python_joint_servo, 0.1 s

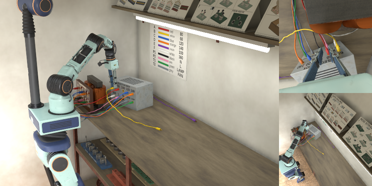R joints -28 56 30 59 -31 68 49, 530 436 160, 9 0 -100, -15 99 -1, 24. Torso joints 423. Base. Camera -509 -1988 966, 43 84 -31, 89 -46 -1
arm.servo_j([-0.490, 0.978, 0.532, 1.035, -0.543, 1.185, 0.847])
arm.gripper.move(0.024)
torso.move(0.423)
base.move(0.000, 0.000, 0.000)

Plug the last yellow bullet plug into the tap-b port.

arm.servo_j([-0.360, 0.884, 0.537, 1.232, -0.536, 1.098, 0.950])
